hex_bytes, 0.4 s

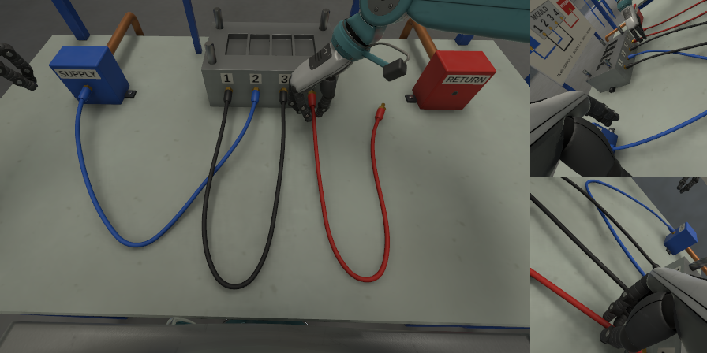R 94 369 377, 14 99 5, -99 14 2, 7, tips 16 32 126, 25 53 126, 6 56 125. L -413 254 291, 0 100 0, -78 0 -63, 96, tips 15 12 123, 21 -104 125, 4 -107 125. Base. Head 1 59. Camera 419, 0 86 52, 100 0 0

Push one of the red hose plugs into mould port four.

7CA7FA7D6800800800FFF8047D97FB8018138028007AC803800800800800800800000800800800800800800800800800800800800800800
